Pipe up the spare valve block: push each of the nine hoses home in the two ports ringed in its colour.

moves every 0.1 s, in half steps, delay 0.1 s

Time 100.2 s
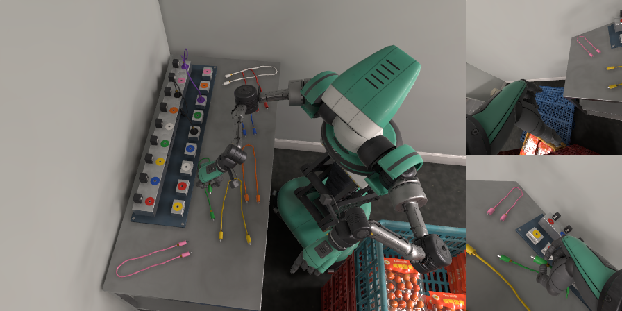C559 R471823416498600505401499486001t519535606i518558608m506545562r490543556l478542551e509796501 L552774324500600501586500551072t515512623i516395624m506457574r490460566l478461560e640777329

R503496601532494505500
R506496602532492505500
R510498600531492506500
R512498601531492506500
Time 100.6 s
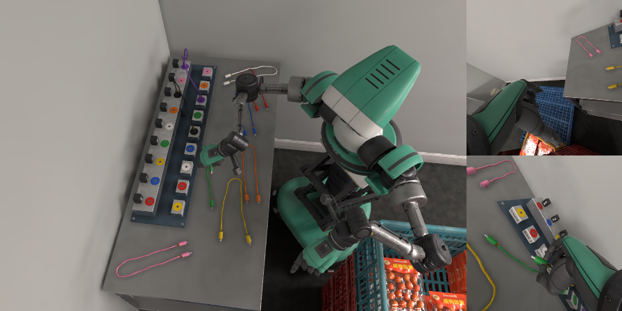C559 R472822441492595530402498480001t519535606i518558608m506545562r490543556l478542551e510794515 L552774324500600501586500551072t515512623i516395624m506457574r490460566l478461560e640777329

R515500601531494506500e521484566
R515500601532494508500
R515500601532494508500
R517502600531492506500
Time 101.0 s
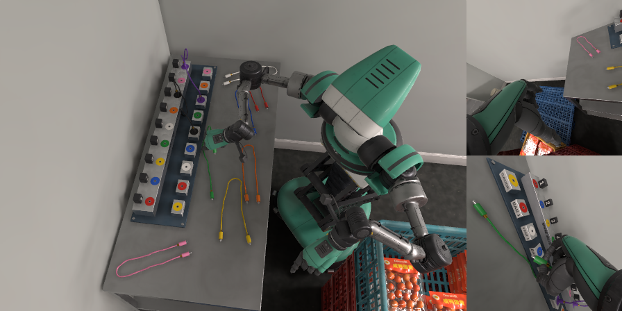C559 R475822461486587548403497475001t519535606i518558608m506545562r490543556l478542551e516792530 L552774325500600501586500551072t515512623i516395624m506457574r490460566l478461560e640777329

R515502601530492509500
R513502602530494509500
R509500603530494509500t501523485i506476480
R502498602530492509500t500519488i505479484m500501499r500501499l500500499
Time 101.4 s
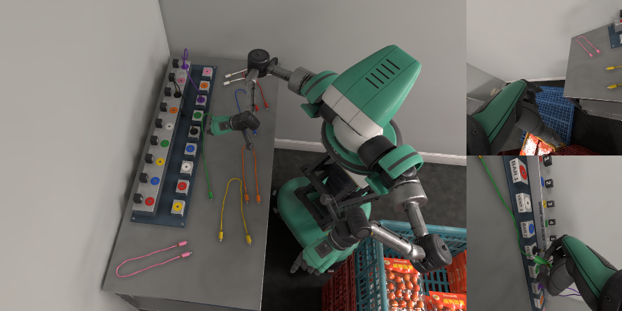C559 R477822483478573564405498470001t519535606i518558608m506545562r490543556l478542551e527790546 L552774325500600501586500551072t515512623i516395624m506457574r490460566l478461560e640777329

R488496598531492510500r500500499
R472492593529494511500t501521486i505477482
R449490581526494511500t502524484i506475479m500500501l501500500
R428492565521494509500t503526481i507474476r500500501
